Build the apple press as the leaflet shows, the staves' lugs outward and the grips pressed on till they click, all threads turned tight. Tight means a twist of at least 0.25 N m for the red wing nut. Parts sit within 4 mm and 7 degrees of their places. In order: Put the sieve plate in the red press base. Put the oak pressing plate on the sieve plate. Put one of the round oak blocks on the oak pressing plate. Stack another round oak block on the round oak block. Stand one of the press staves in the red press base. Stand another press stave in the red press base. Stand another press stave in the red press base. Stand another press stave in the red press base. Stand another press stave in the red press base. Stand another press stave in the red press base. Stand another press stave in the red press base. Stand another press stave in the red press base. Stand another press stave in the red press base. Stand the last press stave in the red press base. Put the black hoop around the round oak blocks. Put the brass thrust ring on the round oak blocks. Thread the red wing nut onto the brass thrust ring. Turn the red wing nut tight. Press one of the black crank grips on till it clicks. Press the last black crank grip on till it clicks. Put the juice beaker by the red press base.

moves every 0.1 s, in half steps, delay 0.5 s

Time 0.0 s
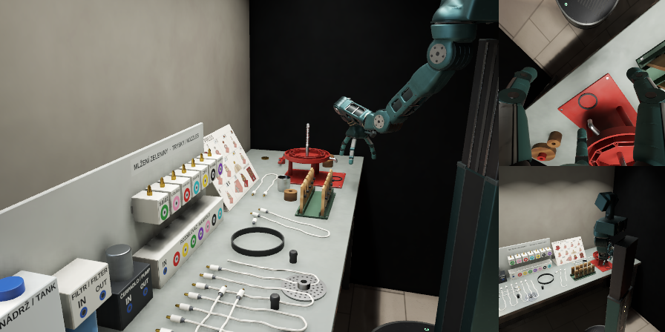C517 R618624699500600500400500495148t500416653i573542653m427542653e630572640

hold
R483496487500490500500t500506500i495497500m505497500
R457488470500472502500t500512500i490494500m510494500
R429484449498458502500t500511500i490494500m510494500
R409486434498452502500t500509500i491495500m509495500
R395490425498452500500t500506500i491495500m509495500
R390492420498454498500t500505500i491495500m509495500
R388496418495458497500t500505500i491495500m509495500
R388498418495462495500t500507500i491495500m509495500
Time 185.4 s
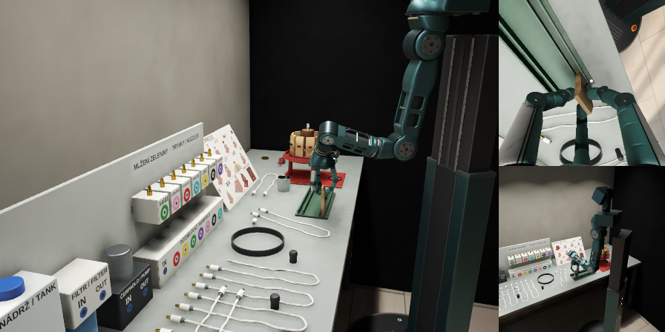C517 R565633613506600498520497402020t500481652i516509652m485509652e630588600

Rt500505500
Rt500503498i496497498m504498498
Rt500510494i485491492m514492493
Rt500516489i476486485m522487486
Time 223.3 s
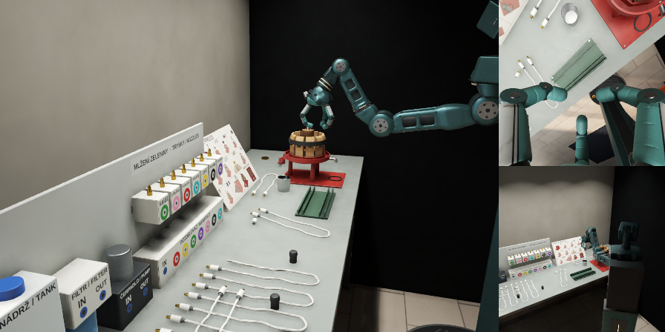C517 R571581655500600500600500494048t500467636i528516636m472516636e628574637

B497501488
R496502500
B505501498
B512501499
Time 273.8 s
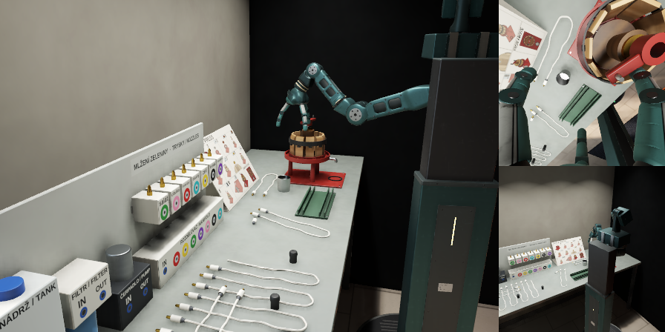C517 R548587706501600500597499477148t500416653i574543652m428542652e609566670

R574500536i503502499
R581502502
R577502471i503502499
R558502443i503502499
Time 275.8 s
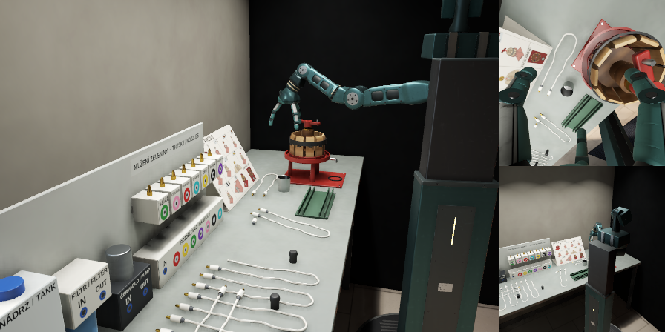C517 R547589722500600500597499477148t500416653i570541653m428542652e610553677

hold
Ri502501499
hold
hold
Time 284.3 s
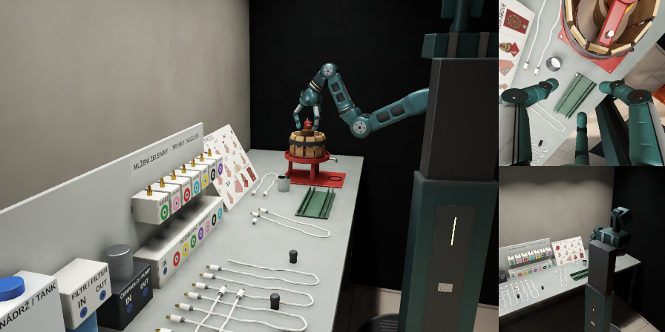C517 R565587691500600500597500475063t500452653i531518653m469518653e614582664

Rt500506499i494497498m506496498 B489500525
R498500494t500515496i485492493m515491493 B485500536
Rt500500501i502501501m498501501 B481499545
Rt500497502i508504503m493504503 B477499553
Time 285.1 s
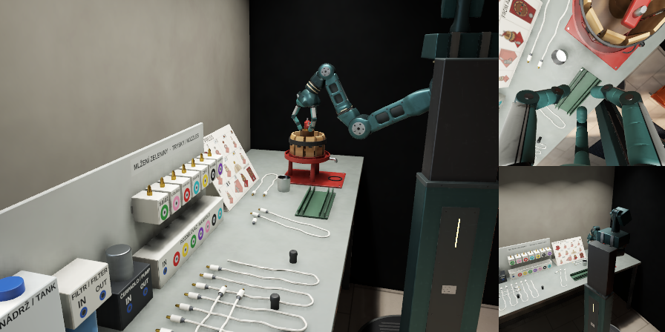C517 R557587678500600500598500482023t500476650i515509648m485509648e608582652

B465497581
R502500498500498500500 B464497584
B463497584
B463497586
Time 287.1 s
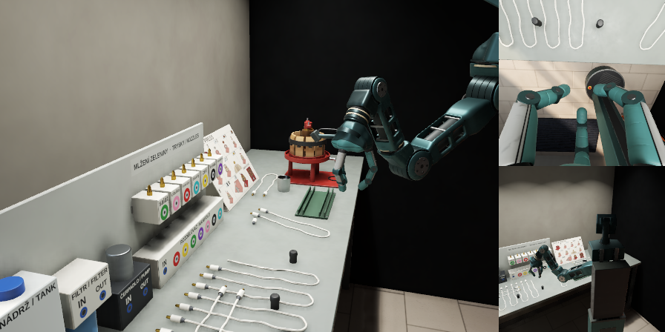C517 R563587498500600500571500571043t500470653i526515653m475515653e611582528

B547501543
R494502501 B555502547
B562503553
B567504557
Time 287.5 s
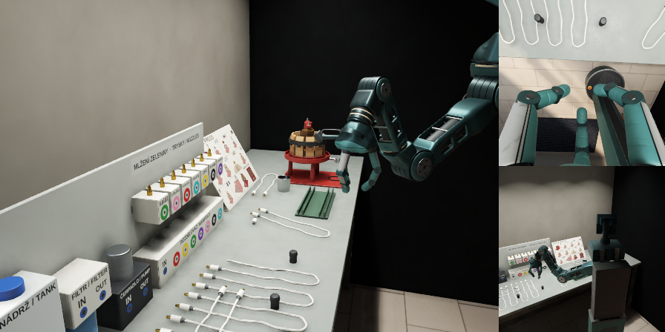C517 R561586499500600500571500571043t500470653i526515653m475515653e608582529

R499500499 B570504558
B571504558
B571505557
B569505555
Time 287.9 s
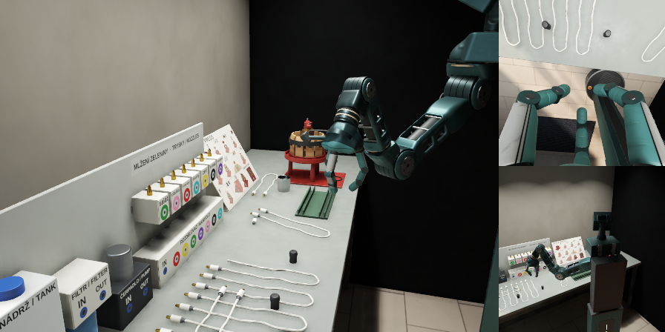C517 R551587497500600500563500578043t500470653i526515653m475515653e593582532

B564504550
B557503543
B549503537
B540502530
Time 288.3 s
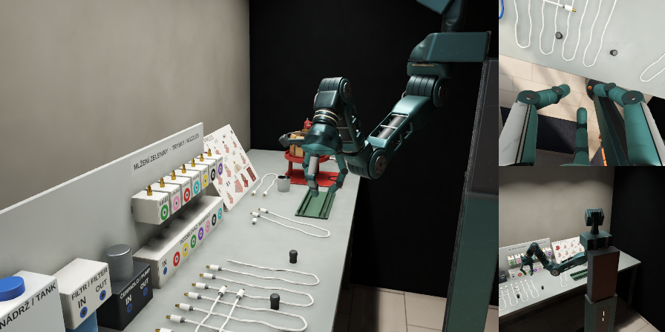C517 R535587491500600500548500588043t500470653i526515653m475515653e573582533

R504498500 B530502521
B518502512
R504498503 B507501504
R505498502
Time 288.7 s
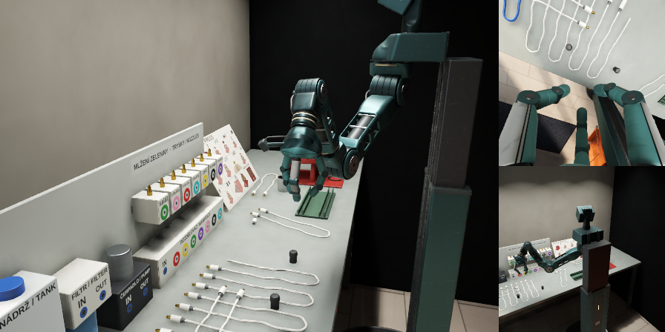C517 R525587486500600500537500593043t500470653i526515653m475515653e557582532

hold
hold
hold
R496502500
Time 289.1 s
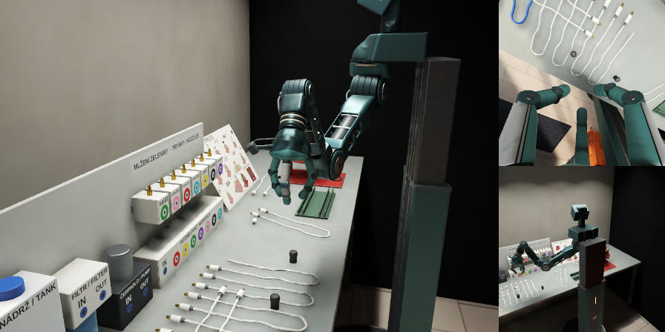C517 R520587483500600500531500595043t500470653i526515653m475515653e550582531

hold
hold
R502504499 B500500500
R496528493
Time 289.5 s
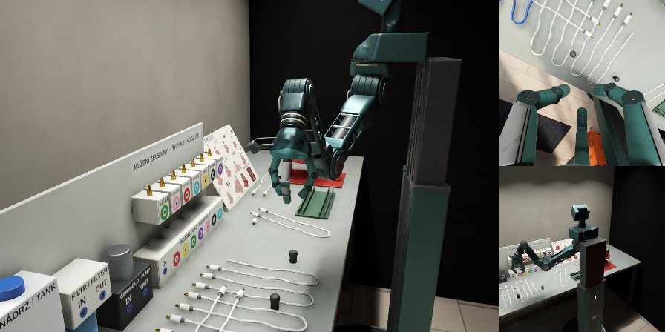C517 R521587483500600500531500595043t500470653i526515653m475515653e550582531

R490556485
R486584478500498500500
R486600471
R485614470500498500500
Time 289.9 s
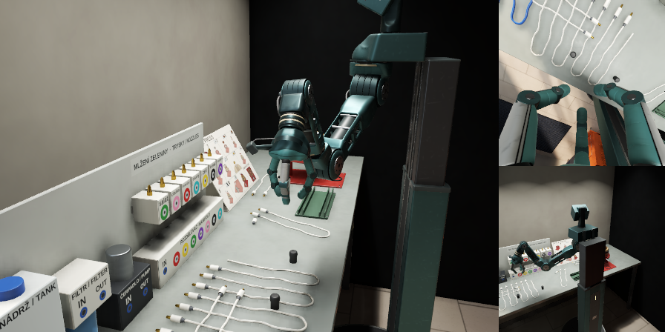C517 R520587483500600500531500595043t500470653i526515653m475515653e550582531

R484620468
R482620469
R483616471
R486604476
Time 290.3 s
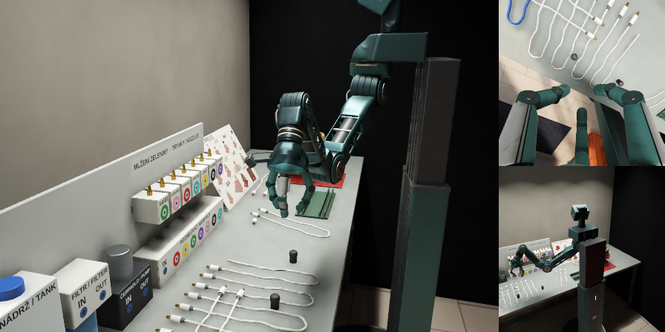C517 R518600480500600501531499595044t500470653i526515653m475515653e553588534

R490590480
R494560488
R497534495
R499516498
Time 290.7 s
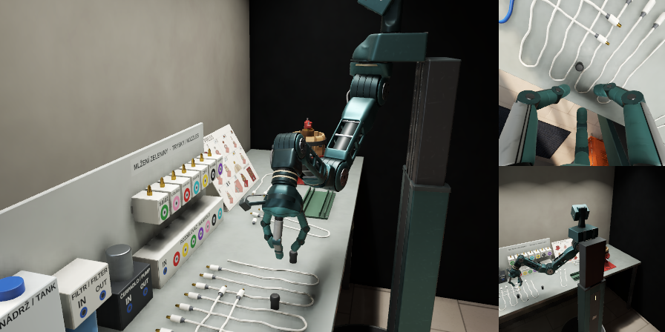C517 R515624473501600501530499595044t500470653i526515653m475515653e556594537

R501510502498500501500
hold
hold
hold
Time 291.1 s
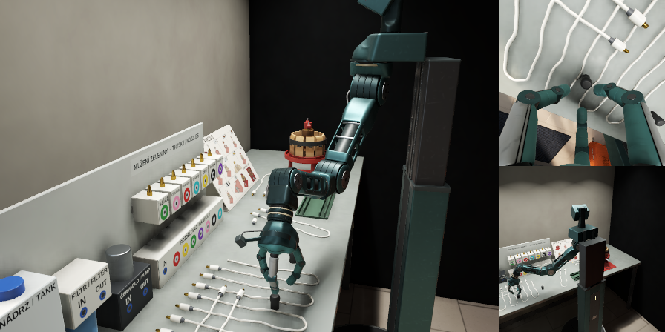C517 R513640470500600501530499595044t500470653i526515653m475515653e557595538

R495504507
R489510514
R489520514
R494526510
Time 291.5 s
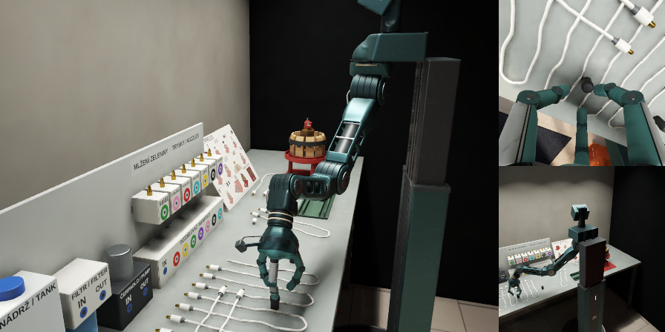C517 R513642470500600500530500595044t500470653i526515653m475515653e557595539

R498528505
R501524502
R502518499
R502514499t500504500i497498500m503498500
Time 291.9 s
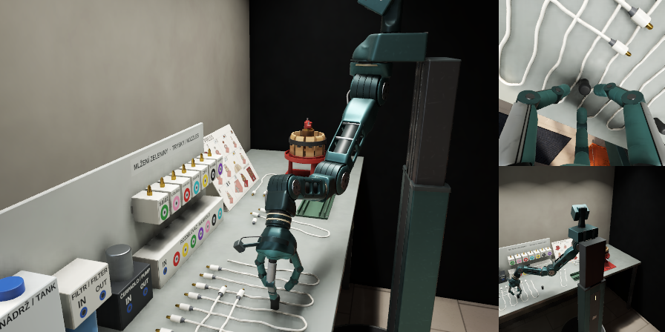C517 R511644472500600500530500595044t500470653i526515653m475515653e557596540

R500510500t500504498i495497498m505497498
R500508500t500513495i485491493m516491493
Rt500502499i498499499m503498499
Rt500509497i490494496m511494495
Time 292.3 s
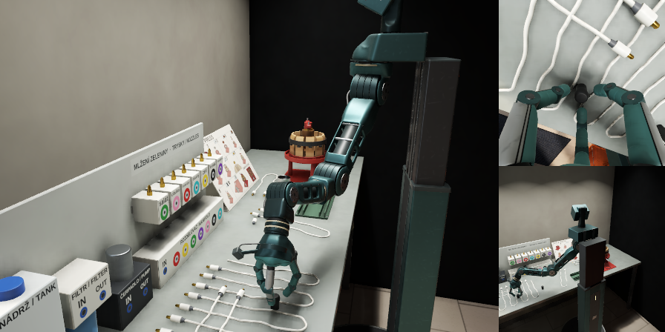C517 R511649472500600500530500595044t500470653i526515653m475515653e557597541

Rt500508497i490495496m509495495
Rt500507498i492495497m507496497
Rt500507498i492495497m508496497
Rt500516493i481489489m518489489
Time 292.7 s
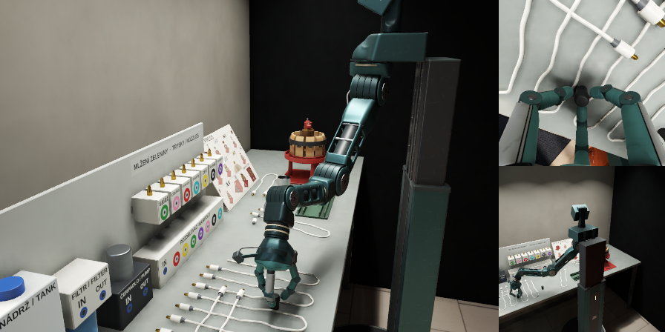C517 R511650472500600500530500595023t500479650i517510649m484509649e557597541

Rt500525486i471483478m529483478
hold
Rt500524485
Rt500524485
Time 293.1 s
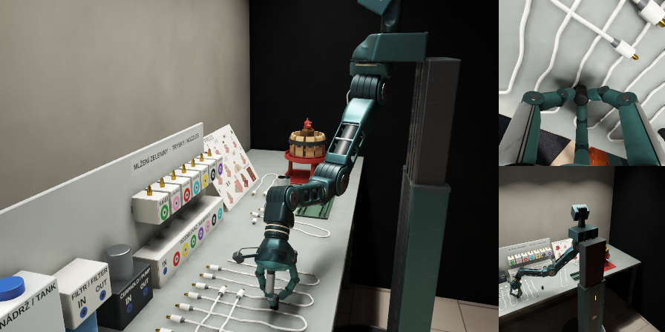C517 R511650472500600500530500595021t500480650i516509649m485509649e557597541

hold
Rt500524486
hold
hold
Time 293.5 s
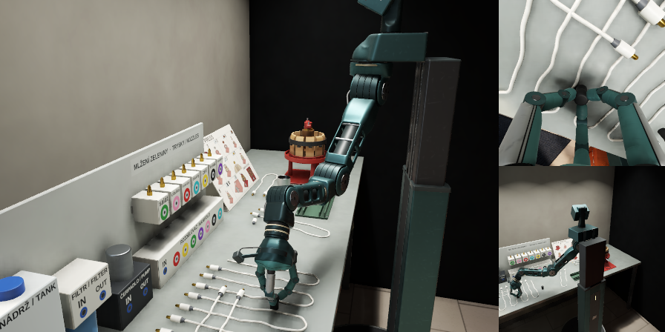C517 R511650472500600500530500595018t500481650i515508649m487508649e557597541

R498502501
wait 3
R500498500
R500488500e500486500
R500472500e500470500
R500454500e500456500
R501444502e500454500
R500446500e500454500
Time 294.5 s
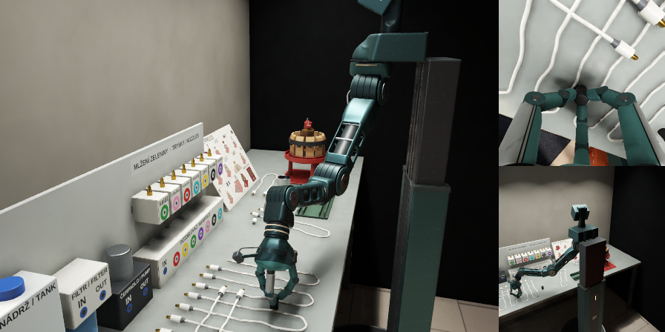C517 R511650472500600500530500595017t500482650i515508649m487508649e557597541

R500450500e499456498
R500456500e500456500
R500456500e500456500
R500458500e500456500
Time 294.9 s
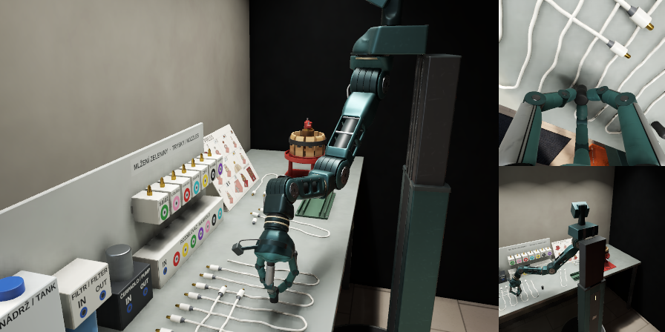C517 R511642472500600500530500595017t500482650i515508649m487508649e557590541

R500458500e500456500
R500458500e500456500
R500462500e500456500
R500474500e501464502
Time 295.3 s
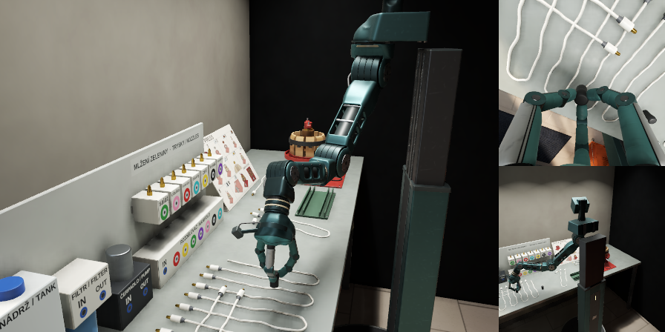C517 R511632472500600500530500595017t500482650i515508649m487508649e557581541

hold
hold
hold
R500498500
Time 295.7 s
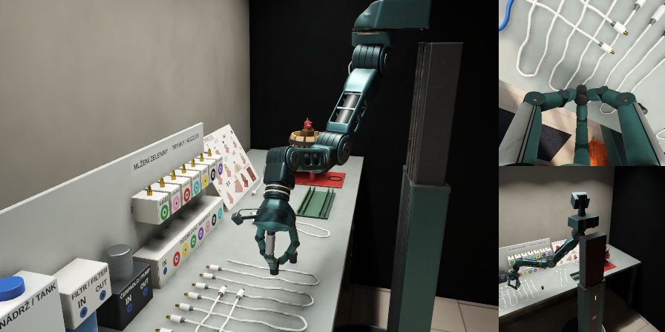C517 R511624472500600500530500595017t500482650i515508649m487508649e557572541

hold
R501498511500502500500
R504494538502504499500
R508492572504506498500
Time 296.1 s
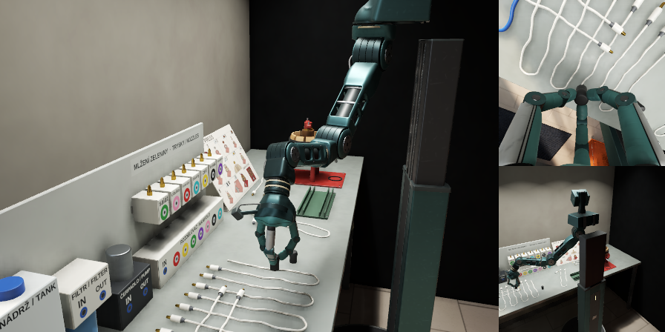C517 R511623472500600500530500595017t500482650i515508649m487508649e557569541

R509490601504508498500
R509488619505510497500
R510486630507512496500i471483478m527484480
R511486633507514496500
R513486637504518498500
